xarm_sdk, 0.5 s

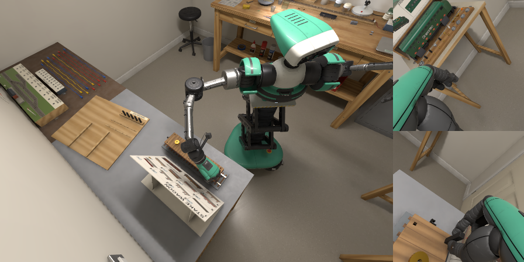R 540 -423 951, 4 4 -100, 67 74 6, 1, tips 16 35 124, 16 58 126, 6 45 63, -10 43 56, -22 41 51. L 240 539 1029, 0 0 -100, -90 -43 1, 96, tips 15 12 123, 21 -106 124, 4 -106 125, -13 -107 122, -28 -104 102. Base. Camera 851 -459 1826, -55 -4 -84, 1 100 -5
right.set_servo_cartesian([540.2, -423.4, 950.7, 176.5, 0.1, 138.2])
right.set_gripper_position(12)
right.move_thumb(15.5, 35.2, 124.5)
right.move_index(16.5, 57.8, 126.1)
right.move_middle(6.2, 45.1, 62.7)
right.move_ring(-10.4, 43.2, 55.6)
right.move_little(-21.9, 41.4, 50.7)
left.set_servo_cartesian([239.8, 539.1, 1029.0, 179.7, -0.1, -64.5])
left.set_gripper_position(850)
left.move_thumb(15.1, 12.0, 123.1)
left.move_index(21.1, -105.7, 124.2)
left.move_middle(4.0, -106.2, 125.3)
left.move_ring(-12.5, -106.9, 121.5)
left.move_little(-28.1, -104.4, 102.2)
base.move(0.0, 0.0, 0.0)

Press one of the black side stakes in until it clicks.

right.set_servo_cartesian([540.2, -423.3, 950.7, 176.5, 0.1, 138.2])
right.set_gripper_position(50)
right.move_thumb(15.5, 31.9, 124.5)
right.move_index(15.3, 62.1, 126.1)
right.move_middle(6.2, 44.1, 69.7)
right.move_ring(-10.4, 41.2, 61.6)
right.move_little(-20.9, 39.4, 55.7)
left.set_servo_cartesian([239.8, 539.0, 1029.1, 179.7, -0.1, -64.5])
